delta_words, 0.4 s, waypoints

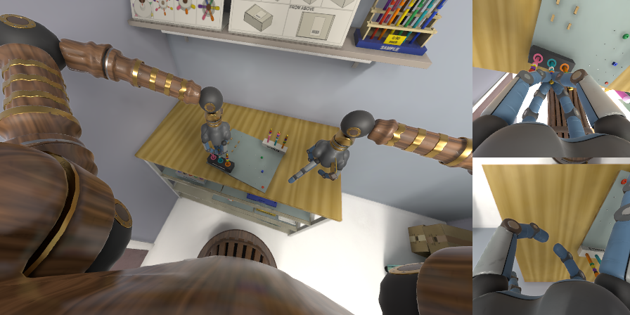R 361 627 340, 0 100 0, -44 0 90, 21, tips 0 -20 163, 146 0 157, 0 20 162, -146 0 158. L -87 620 444, -1 100 0, 79 0 61, 8, tips 0 14 178, 13 0 179, 0 -14 178, -14 0 179. Base. Camera 1618, 0 84 54, 100 0 0

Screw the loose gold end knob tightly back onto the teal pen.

R open 1t500500500i500500500m500500500r500500500 L right 0 open 5t500503500i503500500m500497500r497500500 B500500500
